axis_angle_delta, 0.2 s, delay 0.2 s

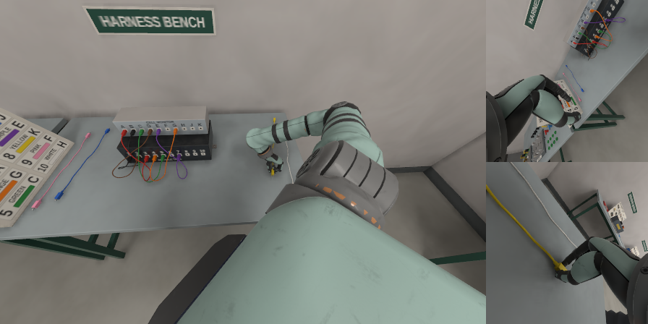R 219 -477 13, -9 14 -99, -83 -55 0, 3, tips 13 27 105, 13 49 106, 6 36 62. L 499 325 353, 17 18 -97, -72 70 0, 15, tips 13 -20 104, 13 -59 105, 5 -36 62. Base. Head -49 51. Camera 56 -57 633, 39 -47 -79, -75 -66 2

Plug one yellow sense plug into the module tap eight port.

right position: 0.0 0.0 -0.1; rotation: 0.83 -0.55 0.03 0.1; gripper: 0.0; thumb: 0.1 0.8 -0.3; index: 0.2 -0.9 -0.4; middle: 0.0 0.0 -0.3
left position: 0.0 0.0 0.0; gripper: 1.5; thumb: 0.0 0.1 0.1; index: 0.0 0.0 0.0; middle: 0.0 -0.1 0.0
base: 0.0 0.0 0.0
